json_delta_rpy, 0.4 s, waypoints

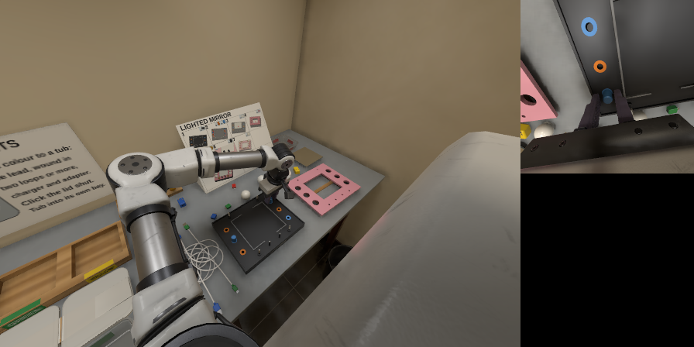R 584 -376 41, 17 0 -99, -3 100 0, 26. Base. Head -38 40. Camera 237 -52 574, 60 -47 -65, -62 -79 0

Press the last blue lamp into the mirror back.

{"arm": {"position": {"x": 5.0, "y": 4.8, "z": 24.4}, "grip": 0.26}, "base": {"forward": -0.1, "left": 0.0, "turn_left": 0.0}}
